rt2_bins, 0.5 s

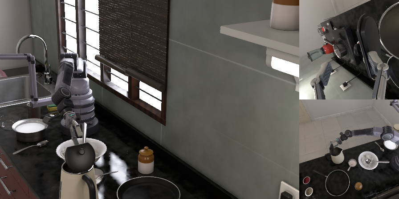R 694 -319 314, 84 -6 -54, -54 4 -84, 60. Camera 2065 -925 1048, -78 52 -36, 55 84 2

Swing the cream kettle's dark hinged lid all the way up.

0 149 129 138 127 110 128 91
